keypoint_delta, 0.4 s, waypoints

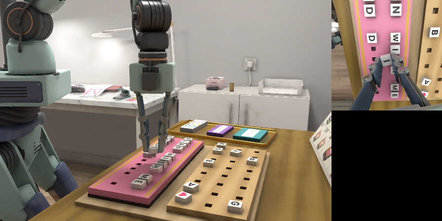R -27 224 738, 1 100 0, 99 -1 -13, 22. Base. Camera 307, 0 20 98, 100 0 0

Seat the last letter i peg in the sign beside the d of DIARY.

R476504527507499511488500497
